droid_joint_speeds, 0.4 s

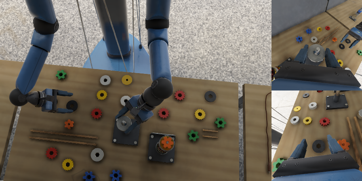R joints 21 5 77 44 -103 67, 425 -187 60, -5 74 -67, 100 6 0, 70. L joints 0 6 106 39 -83 128, 553 75 224, 40 -63 -67, -84 -54 0, 57. Torso joints 783. Base. Camera 733 128 1220, -30 0 -95, 2 100 -1

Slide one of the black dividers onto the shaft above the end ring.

[0.00, 0.00, -0.01, 0.00, 0.00, 0.00, 0.26, 0.00, -0.07, -0.50, 0.08, 0.44, -0.37, 0.49, 0.000, 0.000, 0.000, 0.000]
